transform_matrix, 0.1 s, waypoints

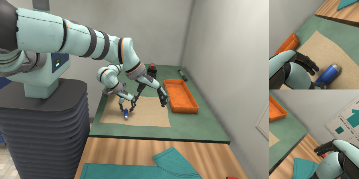R 505 -244 1037, 0 0 -100, 100 0 0, 81, tips 13 -10 103, 18 89 104, 3 90 105. L 420 -49 852, 1 0 -100, -100 -8 -1, 28, tips 13 -19 105, 18 -59 106, 3 -60 106. Base. Camera 455 -740 1357, 0 87 -49, 100 4 6
right matrix: 0.001 1.000 -0.002 0.505 1.000 -0.001 0.002 -0.244 0.002 -0.002 -1.000 1.037; gripper: 0.081; thumb: 0.013 -0.010 0.103; index: 0.018 0.089 0.104; middle: 0.003 0.090 0.105
left matrix: 0.077 -0.997 0.008 0.420 -0.997 -0.077 0.001 -0.049 0.000 -0.008 -1.000 0.852; gripper: 0.028; thumb: 0.013 -0.019 0.105; index: 0.018 -0.059 0.106; middle: 0.003 -0.060 0.106
base: 0.000 0.000 0.000

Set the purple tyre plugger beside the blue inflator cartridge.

right matrix: 0.001 1.000 -0.001 0.505 1.000 -0.001 0.000 -0.244 0.000 -0.001 -1.000 1.037
left matrix: 0.077 -0.997 0.008 0.416 -0.997 -0.077 0.001 -0.030 -0.001 -0.008 -1.000 0.880; gripper: 0.030; thumb: 0.013 -0.017 0.105; index: 0.018 -0.061 0.106
